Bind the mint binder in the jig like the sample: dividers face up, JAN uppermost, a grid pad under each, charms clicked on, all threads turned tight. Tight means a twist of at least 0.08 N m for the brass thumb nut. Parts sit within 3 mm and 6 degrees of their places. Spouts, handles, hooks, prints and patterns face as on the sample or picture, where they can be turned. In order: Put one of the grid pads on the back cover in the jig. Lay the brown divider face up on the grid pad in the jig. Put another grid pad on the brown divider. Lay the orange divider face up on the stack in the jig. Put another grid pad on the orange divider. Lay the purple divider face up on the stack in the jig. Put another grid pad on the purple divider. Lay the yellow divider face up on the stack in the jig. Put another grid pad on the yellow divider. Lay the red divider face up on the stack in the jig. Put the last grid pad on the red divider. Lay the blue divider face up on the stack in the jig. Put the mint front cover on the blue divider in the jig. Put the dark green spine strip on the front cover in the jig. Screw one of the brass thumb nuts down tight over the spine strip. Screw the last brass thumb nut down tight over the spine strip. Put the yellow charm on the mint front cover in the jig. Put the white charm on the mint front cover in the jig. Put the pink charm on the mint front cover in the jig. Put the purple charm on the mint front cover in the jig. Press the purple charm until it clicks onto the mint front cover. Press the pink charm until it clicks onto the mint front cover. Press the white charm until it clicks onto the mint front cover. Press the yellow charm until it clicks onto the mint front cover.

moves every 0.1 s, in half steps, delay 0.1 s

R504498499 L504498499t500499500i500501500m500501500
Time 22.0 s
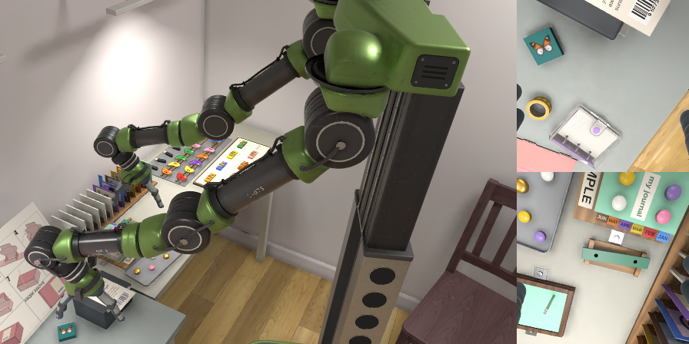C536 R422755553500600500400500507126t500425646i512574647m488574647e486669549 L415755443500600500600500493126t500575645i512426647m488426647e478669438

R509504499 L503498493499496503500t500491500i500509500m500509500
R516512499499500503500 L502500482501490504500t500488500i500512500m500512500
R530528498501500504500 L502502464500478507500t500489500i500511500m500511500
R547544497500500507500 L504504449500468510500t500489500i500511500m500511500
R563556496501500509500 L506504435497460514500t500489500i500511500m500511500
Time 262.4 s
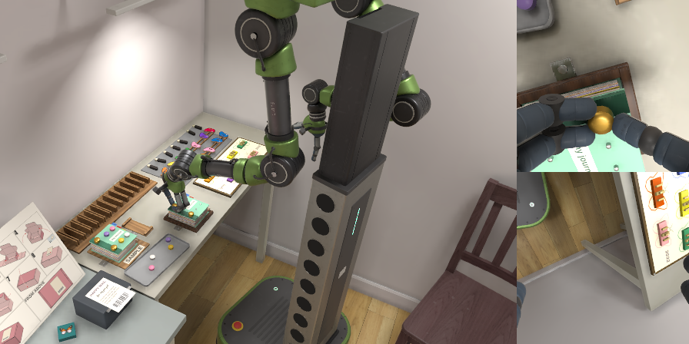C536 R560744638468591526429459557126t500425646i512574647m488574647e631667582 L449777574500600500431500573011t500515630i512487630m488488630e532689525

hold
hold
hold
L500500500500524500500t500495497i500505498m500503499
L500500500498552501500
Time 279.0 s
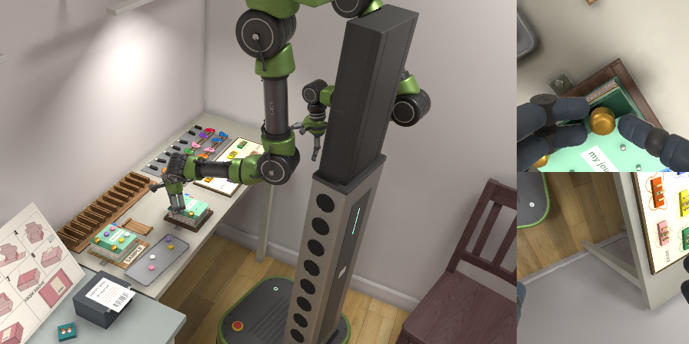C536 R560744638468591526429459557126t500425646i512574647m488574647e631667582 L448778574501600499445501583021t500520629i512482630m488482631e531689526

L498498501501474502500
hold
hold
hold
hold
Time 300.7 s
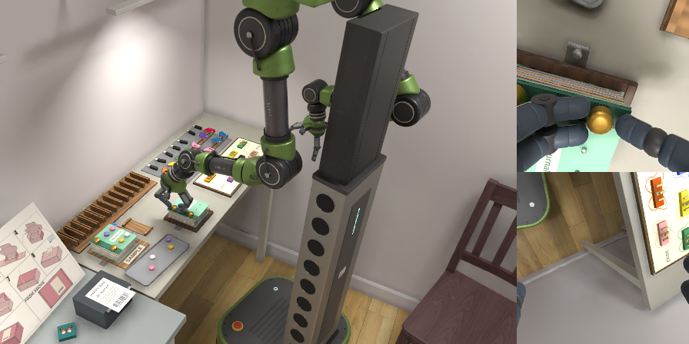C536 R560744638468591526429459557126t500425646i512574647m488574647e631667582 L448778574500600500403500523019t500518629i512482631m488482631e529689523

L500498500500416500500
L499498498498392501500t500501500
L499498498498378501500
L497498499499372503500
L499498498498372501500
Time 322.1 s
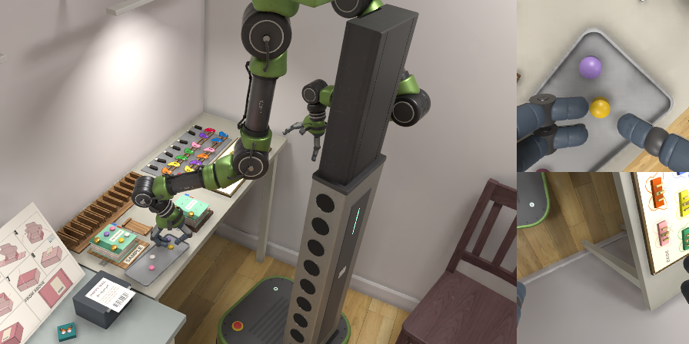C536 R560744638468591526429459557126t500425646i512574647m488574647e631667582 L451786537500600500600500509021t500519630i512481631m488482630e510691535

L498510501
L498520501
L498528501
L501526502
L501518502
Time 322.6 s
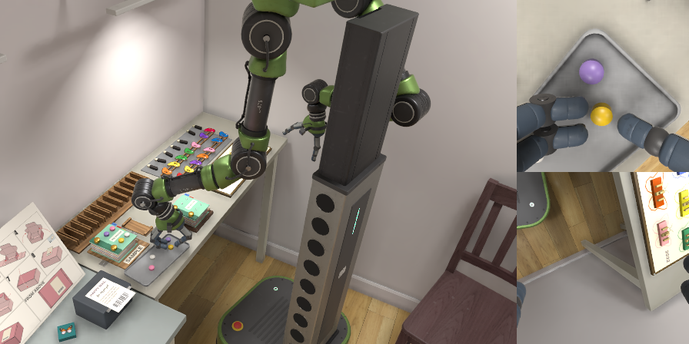C536 R560744638468591526429459557126t500425646i512574647m488574647e631667582 L450789537500600501600500509021t500519630i512481631m488482630e508691535

hold
L500504500
hold
Lt500501500
hold
Lt500496500i500505500m500505500
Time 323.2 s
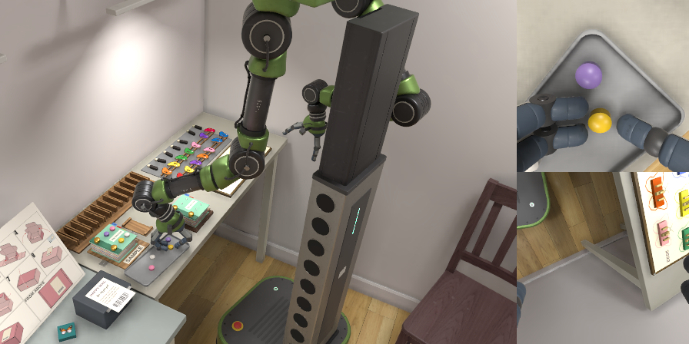C536 R560744638468591526429459557126t500425646i512574647m488574647e631667582 L451790537500600501600500509020t500519629i512481631m488482630e507691535

hold
Lt500496501i500505500
Lt500496501i500505500m500505500
Lt500496501i500505500m500505501
L497502499t500495500i500505500m500505500
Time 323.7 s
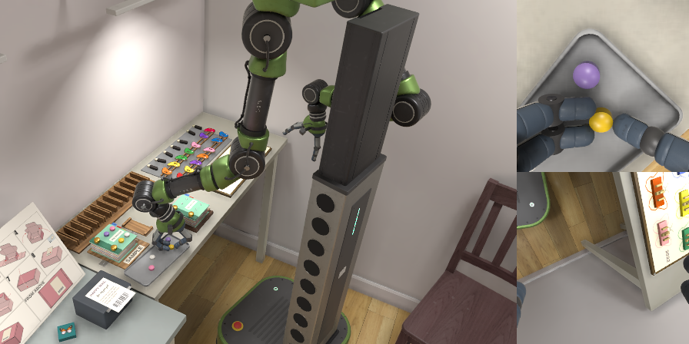C536 R560744638468591526429459557126t500425646i512574647m488574647e631667582 L451790538501600501600499509011t500516629i512487631m488488630e507691535

Lt500500499i500505500m500499500
Lt500499499i500501499m500501499
Lt500498499m500502499
hold
hold
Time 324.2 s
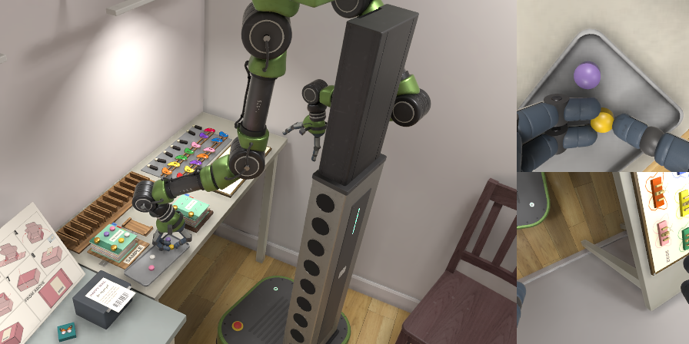C536 R560744638468591526429459557126t500425646i512574647m488574647e631667582 L451790538500600501600500509009t500516629i512489631m488489631e507691535

hold
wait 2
L497498499
L497490499
L497474499
L500454500
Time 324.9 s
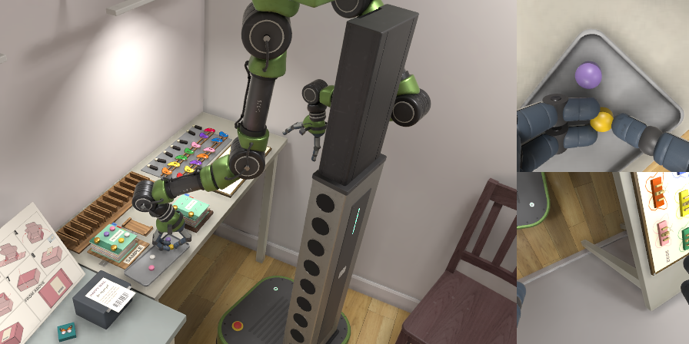C536 R560744638468591526429459557126t500425646i512574647m488574647e631667582 L451790537500600501600500509009t500515630i512489631m488489631e508691535

L505440518499504503500
L510438549498512508500
L518446582501520512500
L527460610501526509500
L539470624502530506500
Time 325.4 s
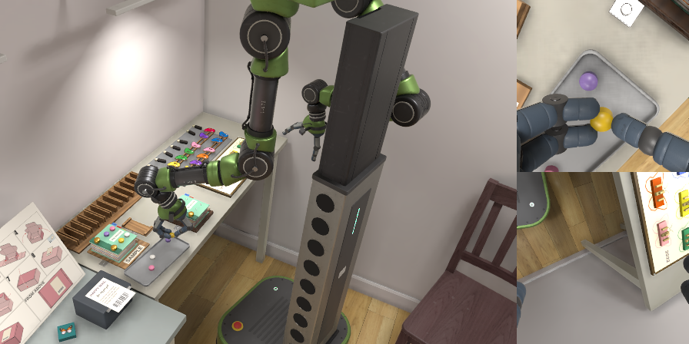C536 R560744638468591526429459557126t500425646i512574647m488574647e631667582 L452779546496600500600504502009t500515630i512489631m488489631e517691534

L549476624502532503500
L558482616504530502500
L559484600504528499500
L552492576503522498500
L537504550501516494500
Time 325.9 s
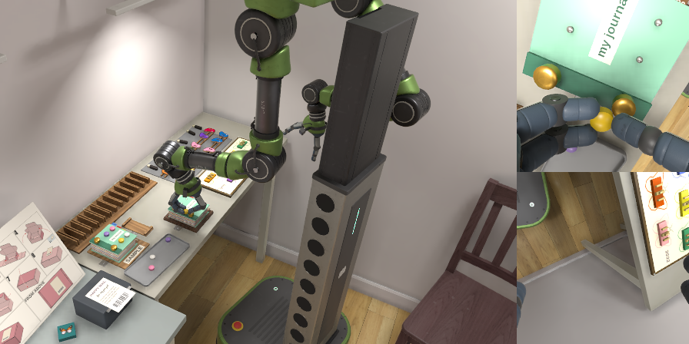C536 R560744638468591526429459557126t500425646i512574647m488574647e631667582 L462774569494600502598507481009t500515630i512489631m488489631e520691531

L522512528499510496500
L509510513499506496500
hold
hold
hold
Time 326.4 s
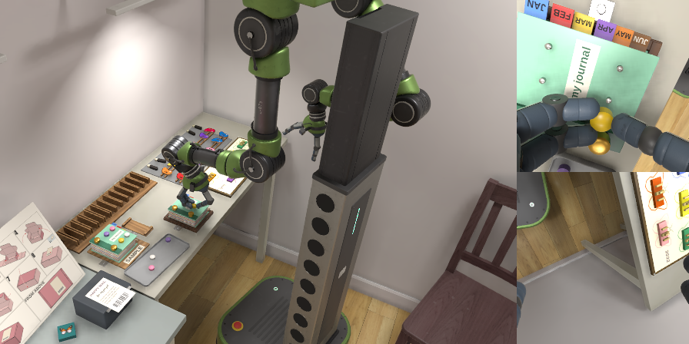C536 R560744638468591526429459557126t500425646i512574647m488574647e631667582 L466775574496600502597504475009t500515630i512489631m488489631e518691531

L506506505498500497500
L511512509497500495500
L510516510497502495500
L507516507498502494500
L502516503
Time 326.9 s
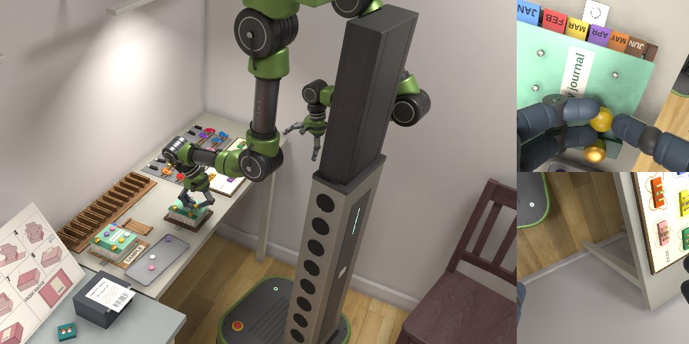C536 R560744638468591526429459557126t500425646i512574647m488574647e631667582 L467777575498600501597502475009t500515630i512489631m488489631e517691532

L501514502
L500508500500500500500
L500504500
hold
hold
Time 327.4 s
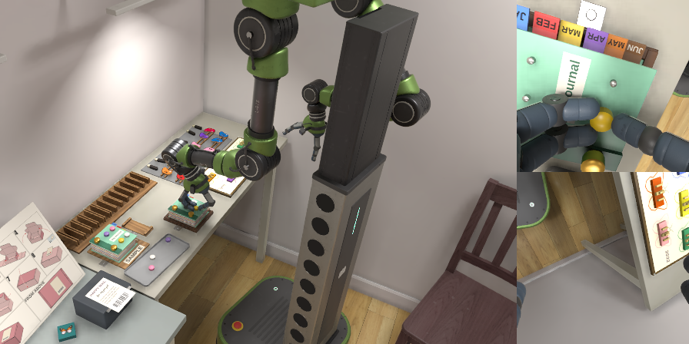C536 R560744638468591526429459557126t500425646i512574647m488574647e631667582 L467779576500600500597500474009t500515630i512489631m488489631e515691533

hold
Lt500499500m500501500
Lt500501500i500499500m500499500
Lt500502500i500497500m500498500
Lt500504500i500496500m500496500
Lt500505500i500495500m500495500
Li500495500m500493500
Lt500501500i500496500m500495500
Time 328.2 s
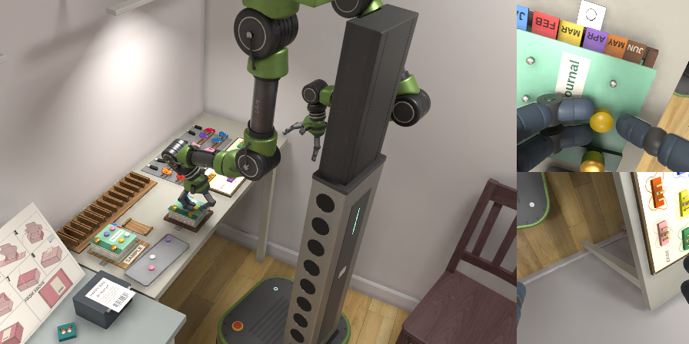C536 R560744638468591526429459557126t500425646i512574647m488574647e631667582 L468780576500600500597500474019t500520630i512484631m488484631e515691533

hold
hold
L502498499
L502486499502498503500m500500499
L499472498503500505500
L488464496507506510500
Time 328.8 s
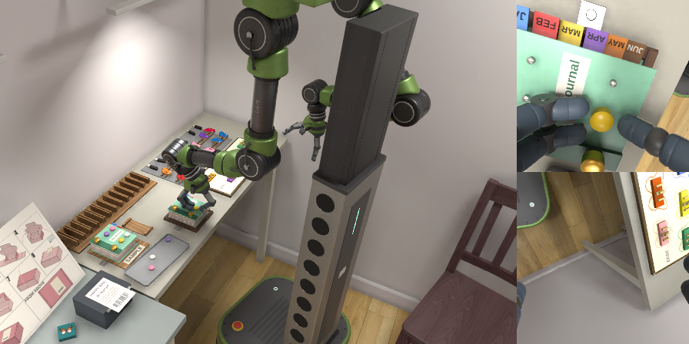C536 R560744638468591526429459557126t500425646i512574647m488574647e631667582 L468779576500600500597501475021t500519630i512482631m488481631e515691533

L471464493510516515500
L452474487513526518500
L438486484515534519500
L435494479515540521500
L437498476513542523500
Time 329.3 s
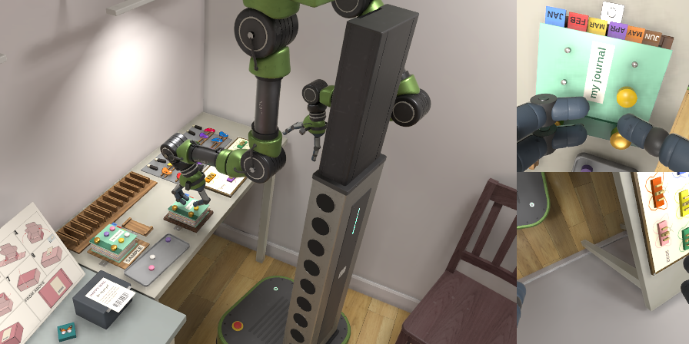C536 R560744638468591526429459557126t500425646i512574647m488574647e631667582 L461773574491599509592512464021t500519630i512482631m488481630e519691531

L442496472511542524500
L447496469509542523500
L453498467506544520500
L456498465504546519500
L459500462500546517500
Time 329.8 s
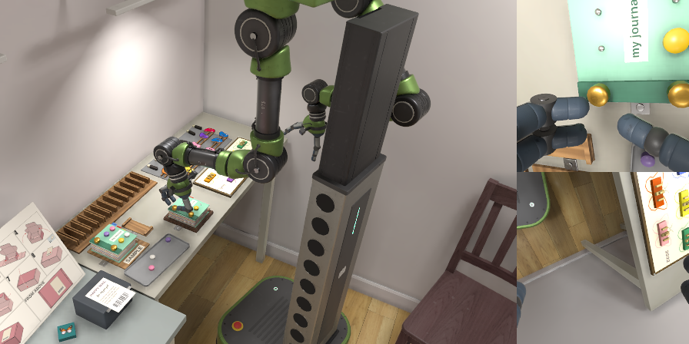C536 R560744638468591526429459557126t500425646i512574647m488574647e631667582 L448773569481596522575529440021t500519630i512482631m488481630e521691531

L464500459497548517500
L468502457495548513500
L473504453492548513500
L476506451491548511500
L482506449488548508500
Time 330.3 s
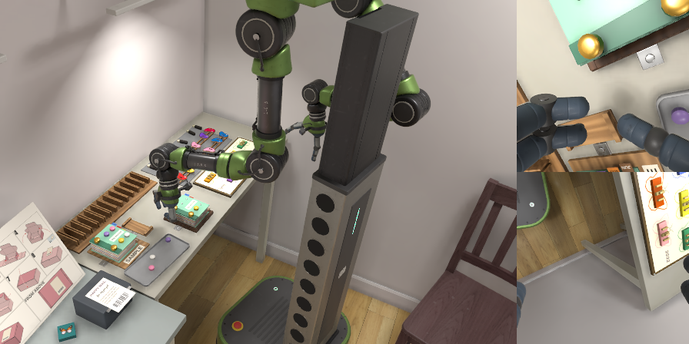C536 R560744638468591526429459557126t500425646i512574647m488574647e631667582 L440773560479594528544535417021t500519630i512482631m488481630e522691532

L485508447486546507500
L487510446485546506500
L490510444482546503500
L493512441481546501500
L495512440480546499500
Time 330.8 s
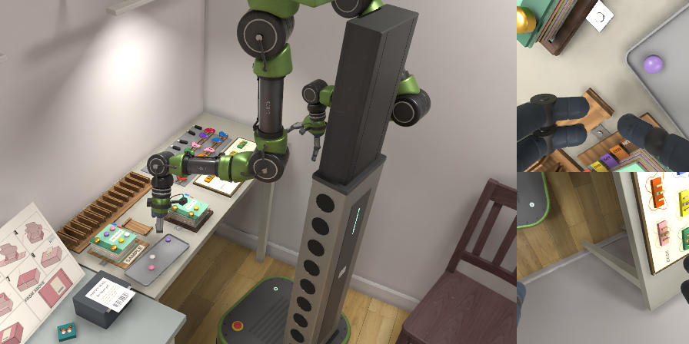C536 R560744638468591526429459557126t500425646i512574647m488574647e631667582 L437775549485596525512527405021t500519630i512482631m488481630e523691532

L497512439480544499500
L498512438479544498500
L500512437477544494500
L501512434475542493500
L502512436475540493500
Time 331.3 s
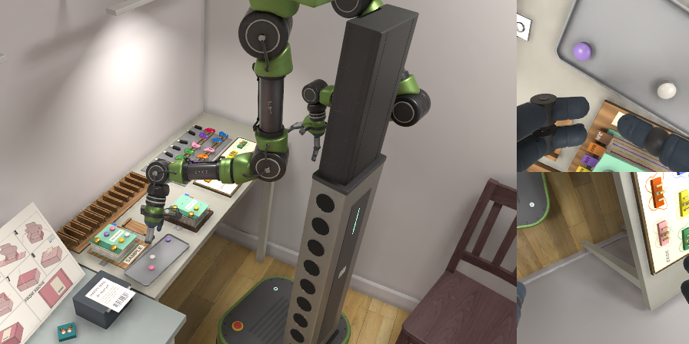C536 R560744638468591526429459557126t500425646i512574647m488574647e631667582 L437778536494599515481513403021t500519630i512482631m488481630e524691533

L502520440477538494500
L504530449479532495500
L502538464485522496500
L501538480491514497500
L500526490
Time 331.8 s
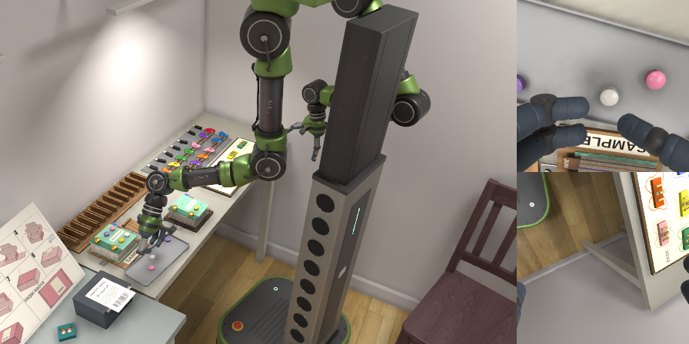C536 R560744638468591526429459557126t500425646i512574647m488574647e631667582 L437783525500600502460501408021t500519630i512482631m488481630e522691534

L499514496
hold
hold
hold
L501510502
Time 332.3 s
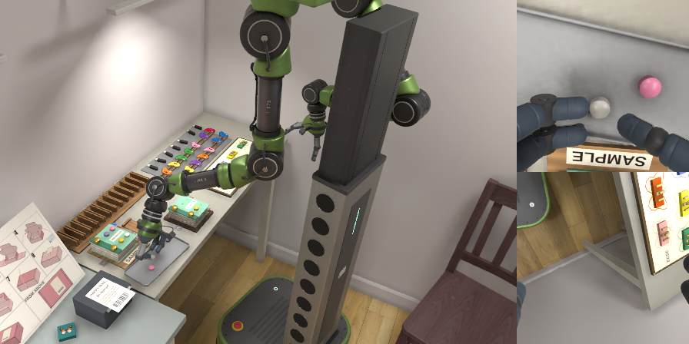C536 R560744638468591526429459557126t500425646i512574647m488574647e631667582 L437786524500600500458500409021t500519630i512482631m488481630e521691534

L503520501
L503528501
L501526502
L501518502
hold
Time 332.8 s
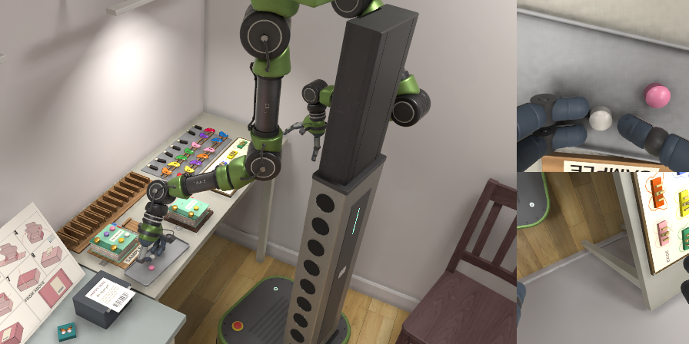C536 R560744638468591526429459557126t500425646i512574647m488574647e631667582 L437790524500600500458500409021t500519630i512482631m488481630e519691534

hold
L500502500
hold
Lt500501500
Lt500495500i500505500m500505500
hold
Li500505500
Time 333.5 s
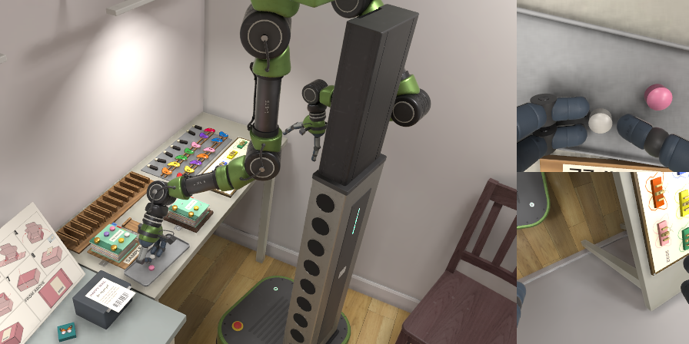C536 R560744638468591526429459557126t500425646i512574647m488574647e631667582 L437790524500600500458500409020t500519629i512482631m488482630e519691534

Lt500495500i500505500m500505500
L501502502t500496500i500505500m500505500
Lt500498500i500505500m500505500
Li500501499m500501499
Lt500499499
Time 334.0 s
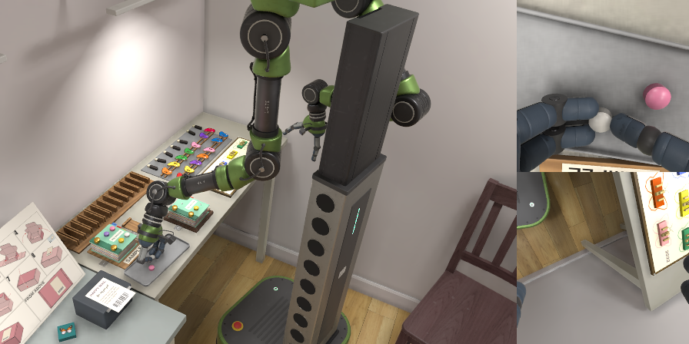C536 R560744638468591526429459557126t500425646i512574647m488574647e631667582 L437790524500600500458500409009t500514630i512489631m488488631e519691534

hold
hold
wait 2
L501498502
L501490502
L501472502
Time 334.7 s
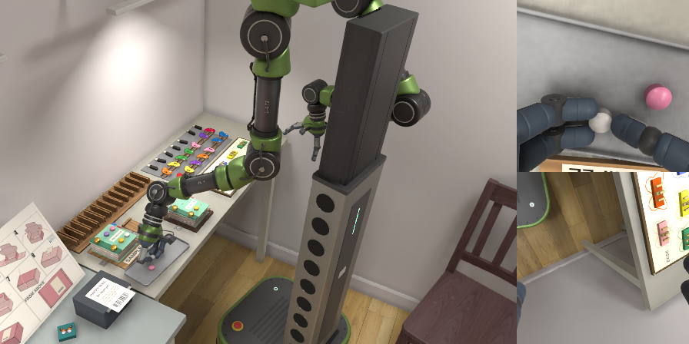C536 R560744638468591526429459557126t500425646i512574647m488574647e631667582 L437790524500600500458500409010t500514629i512488631m488487630e519691534

L500450500
L507432510500504500500
L519424531500512500500
L533432558500524500500
L546454585500536500500
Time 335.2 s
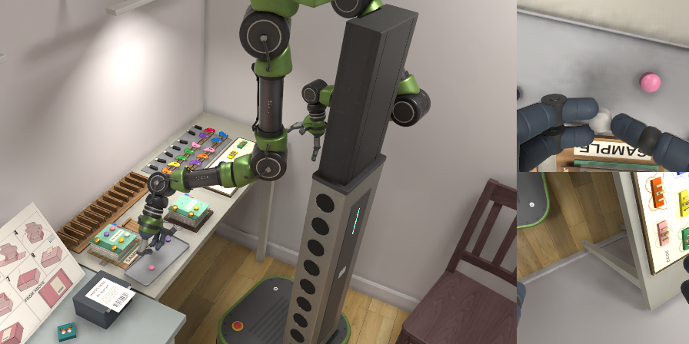C536 R560744638468591526429459557126t500425646i512574647m488574647e631667582 L439779527500600500455500411010t500514629i512488631m488487630e527690533

L556476602500544500500
L561488613500548500500
L562494615502550499500
L563494617502552499500
L563494617502552499500
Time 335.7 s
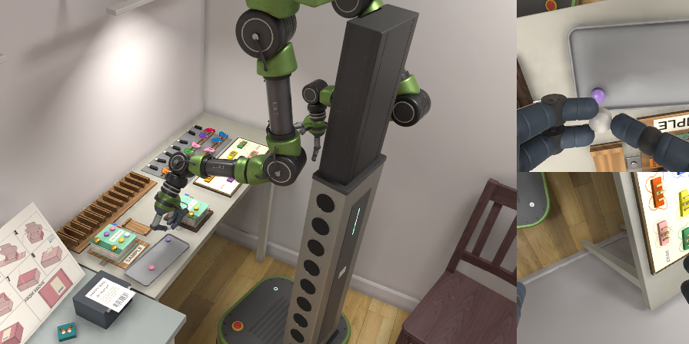C536 R560744638468591526429459557126t500425646i512574647m488574647e631667582 L450774548500600499429499429010t500514629i512488631m488487630e534688522

L563494617502552499500
L563496617502550499500
L563496617502550499500
L560496612502548499500
L555496601502542499500
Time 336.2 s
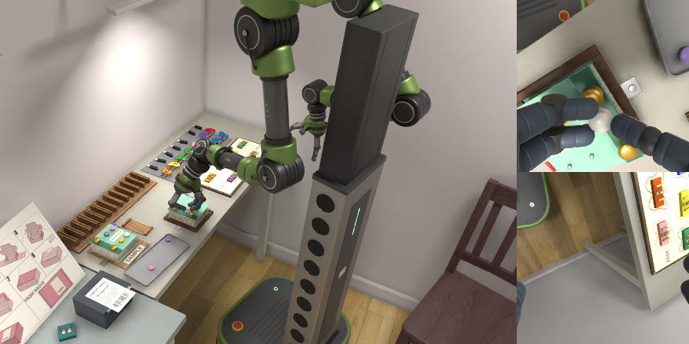C536 R560744638468591526429459557126t500425646i512574647m488574647e631667582 L462773569499600499410499455010t500514629i512488631m488487630e529688515

L542504578502534499500
L526516552502522499500
L515520529
L506516513
L503508505502502499500
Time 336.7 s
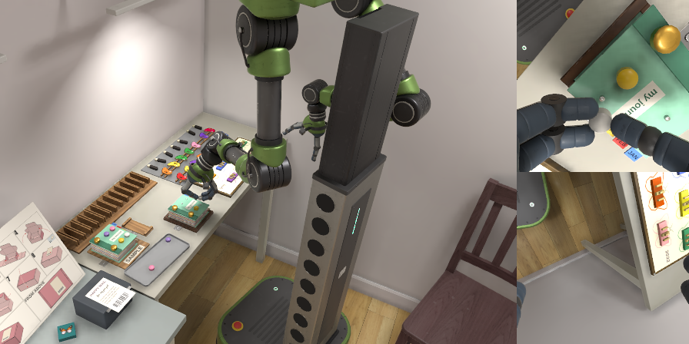C536 R560744638468591526429459557126t500425646i512574647m488574647e631667582 L470775584499600499403499476010t500514629i512488631m488487630e521689516

hold
L500500500
hold
L499500498
L499506491
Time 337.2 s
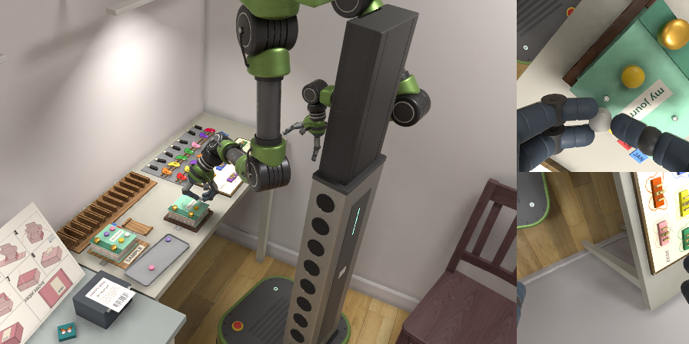C536 R560744638468591526429459557126t500425646i512574647m488574647e631667582 L470775585500600500403500477010t500514629i512488631m488487630e521689516

L499512484
L499516484
L499516488
L498514494
L498514497
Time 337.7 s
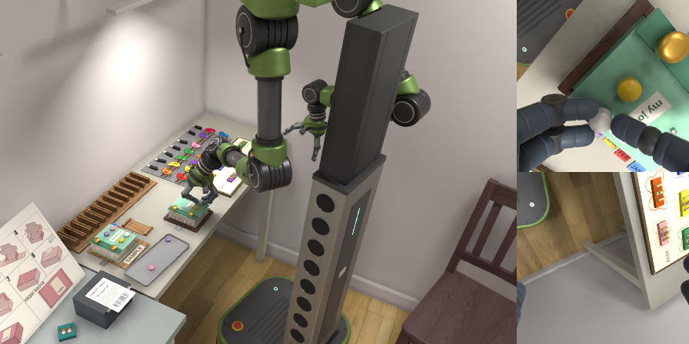C536 R560744638468591526429459557126t500425646i512574647m488574647e631667582 L470778582500600500403500477010t500514629i512488631m488487630e522689515

hold
L500506500
hold
hold
hold
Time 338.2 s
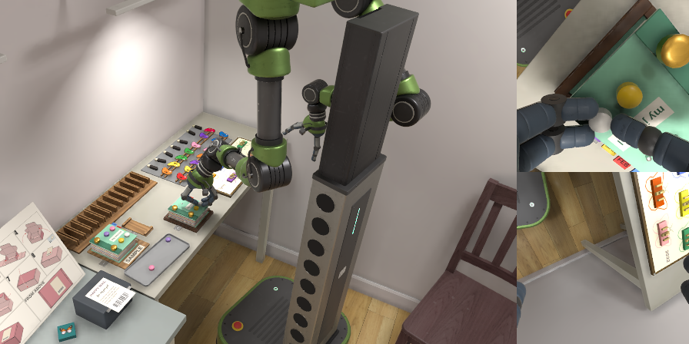C536 R560744638468591526429459557126t500425646i512574647m488574647e631667582 L470779582500600500403500477010t500514629i512488631m488487630e522689516

L500500500
Lt500499500m500500501
Lt500502500i500498500m500498500
Lt500503500i500497500m500497500
Lt500505500i500495500m500495500
Li500495500m500496500
Li500496500
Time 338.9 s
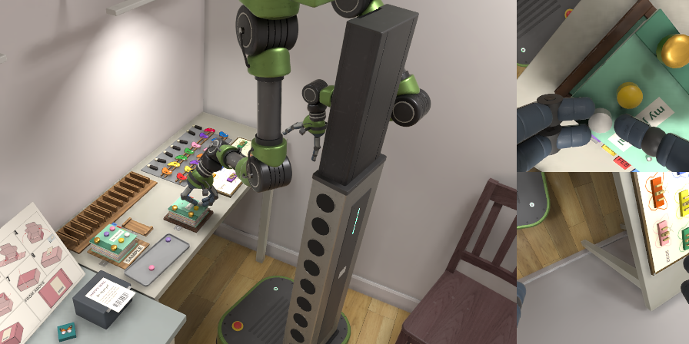C536 R560744638468591526429459557126t500425646i512574647m488574647e631667582 L470780582500600500403500477016t500518629i512485631m488484631e522689516

hold
L500492500m500499500
L500478500
L496468491500496500500
L490462475500488500500
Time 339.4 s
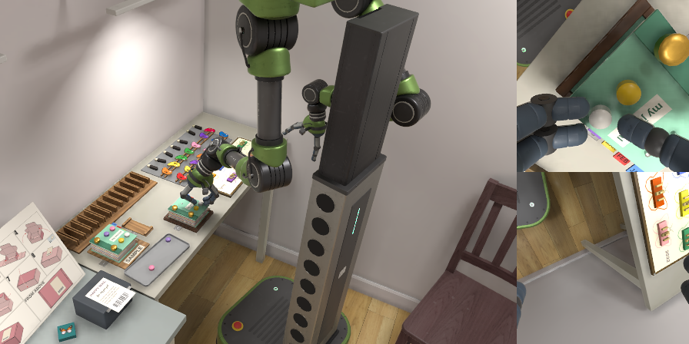C536 R560744638468591526429459557126t500425646i512574647m488574647e631667582 L470777582500600500403500477021t500519629i512482631m488482631e523689515

L481470452500476500500
L471482433500466500500
L465494417500458500500
L462500410500454500500
L461504408500452500500
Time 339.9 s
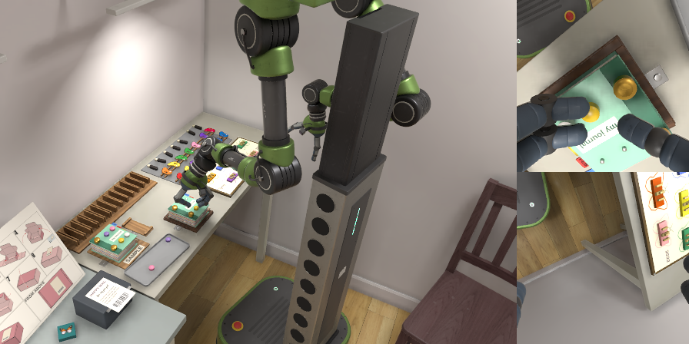C536 R560744638468591526429459557126t500425646i512574647m488574647e631667582 L465773571500600501409500458021t500519629i512482631m488482631e528688513

L460504406498452501500
L460504406498452501500
L460504406498454501500
L461504408498454501500
L461504408497454499500
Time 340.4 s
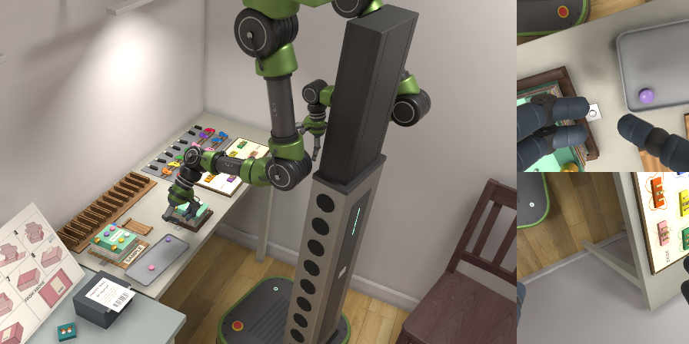C536 R560744638468591526429459557126t500425646i512574647m488574647e631667582 L456774552500600501428501430021t500520629i512482631m488482631e536687519

L459504409497452499500
L458504407498452501500
L458504407498452501500
L460504406498452501500
L458504407498454501500
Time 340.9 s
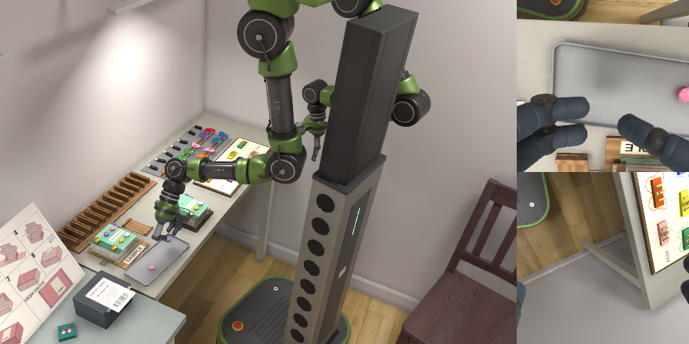C536 R560744638468591526429459557126t500425646i512574647m488574647e631667582 L447775531500600501459501409021t500520629i512482631m488482631e533689531

L459510409498454501500
L463522418499458498500
L469542431499464498500
L479550452497476499500
L487550470498486501500
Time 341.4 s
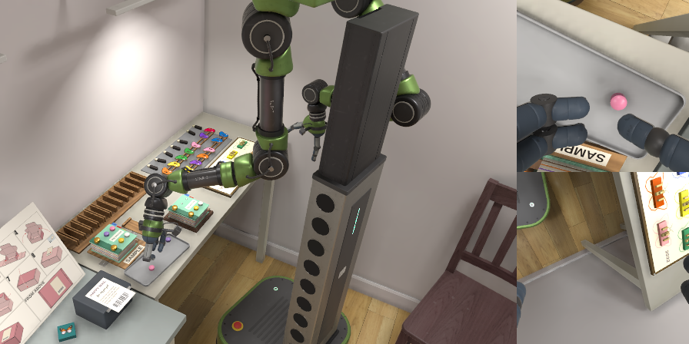C536 R560744638468591526429459557126t500425646i512574647m488574647e631667582 L440780516500600501484501401021t500520629i512482631m488482631e524691535

L494538487498480501500
L499522496500460500500
L500508500500430500500
L500502500500398500500
L498500501500376500500
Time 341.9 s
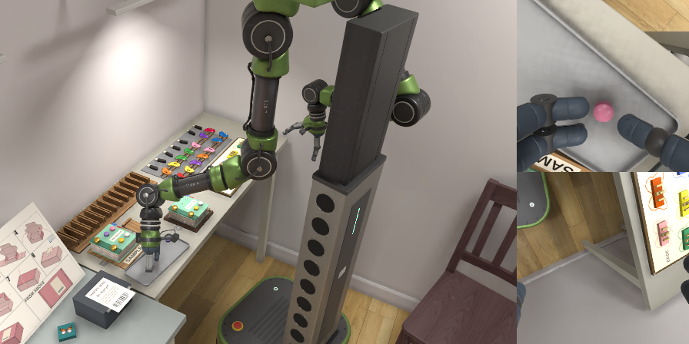C536 R560744638468591526429459557126t500425646i512574647m488574647e631667582 L439786514499600501512501401021t500519629i512482631m488482631e515691535

L500498500499364498500
L500498500501360497500
L502498499501358497500
L502498499501358497500
L502498499501358497500
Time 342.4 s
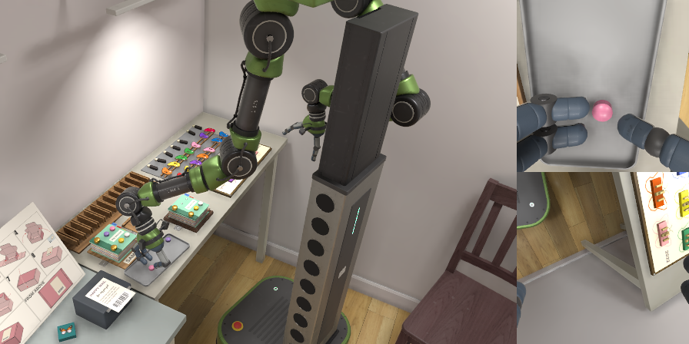C536 R560744638468591526429459557126t500425646i512574647m488574647e631667582 L439786514499600500593501463021t500520629i512482631m488482631e499690533

L502496499501370497500
L502496499501388497500
L502498499502420499500
L502498499500454500500
hold
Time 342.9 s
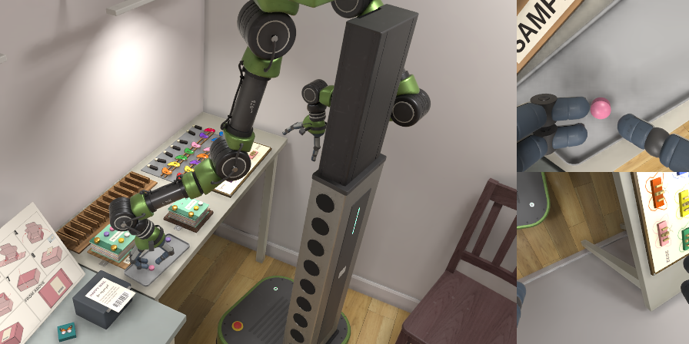C536 R560744638468591526429459557126t500425646i512574647m488574647e631667582 L439786514500600500594500533021t500519629i512482631m488482631e495690530

hold
L500500500500498500500
hold
hold
L501510502
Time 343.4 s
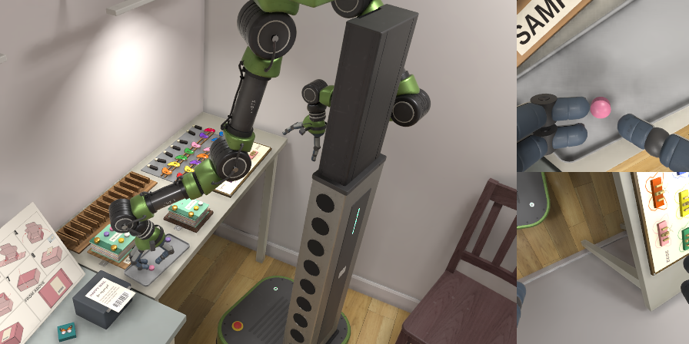C536 R560744638468591526429459557126t500425646i512574647m488574647e631667582 L439786514500600500593500536021t500520629i512482631m488482631e495690530

L501520502
L501526502
L501526502
L500518500
hold
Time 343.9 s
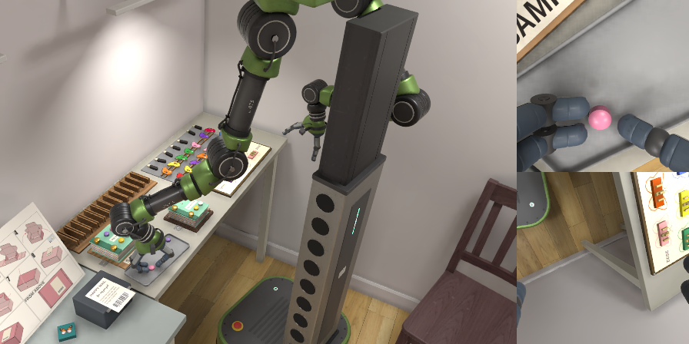C536 R560744638468591526429459557126t500425646i512574647m488574647e631667582 L439790514500600500593500536021t500519629i512482631m488482631e493689529

hold
Lt500500501
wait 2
Lt500496501i500505500m500505500
hold
Lt500495500i500505500m500505500
Lt500495500i500505500m500505500
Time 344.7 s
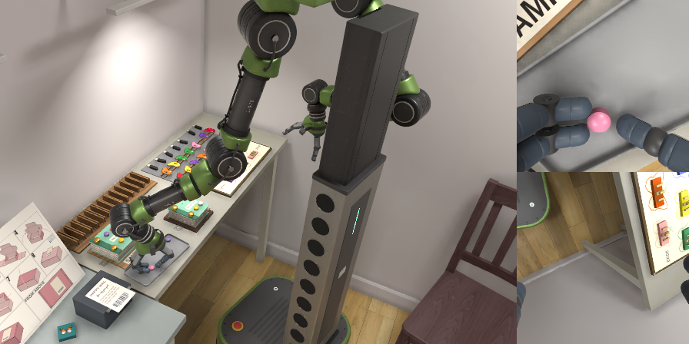C536 R560744638468591526429459557126t500425646i512574647m488574647e631667582 L439790514500600500593500536017t500518630i512485631m488484631e492689529

Lt500495500i500505500m500505500
Lt500495500i500505500m500505500
Lt500499500i500501500m500501500
Lt500498499i500501499m500501499
hold
